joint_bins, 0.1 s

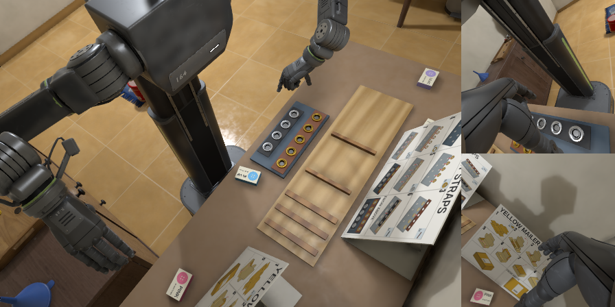R joints -67 67 95 135 88 -80 22, 329 -410 1196, 0 0 -100, 100 0 0, 81, tips 13 -10 103, 18 89 104, 3 90 105, -11 90 102, -24 88 86. L joints 44 79 -77 131 101 -66 -89, 239 229 944, 1 0 -100, 65 76 1, 58, tips 13 9 104, 13 -88 104, 5 -37 62, -8 -34 56, -18 -33 50. Torso joints 820. Base. Camera 653 -321 1690, -46 28 -84, 72 67 -17

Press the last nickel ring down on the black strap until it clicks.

128 128 128 128 128 128 128 255 128 128 128 128 128 128 128 128 128 128 128 128 128 128 128 128 128 128 128 128 128 128 187 128 128 128 128 128 128 128 128 128 128 128 128 128 128 128 128 128 128 128
